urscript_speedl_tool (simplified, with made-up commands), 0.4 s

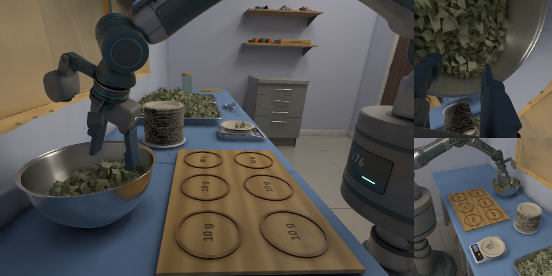R -237 204 481, -38 89 26, -89 -43 15, 75. Base. Camera 342, 1 33 94, 100 -3 0

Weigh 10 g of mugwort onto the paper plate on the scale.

speedl(in_tool([-0.021, -0.008, 0.096, 0.09, -0.52, 0.34]), a=5)
rq_move(42)
set_base([0.000, 0.000, 0.000])
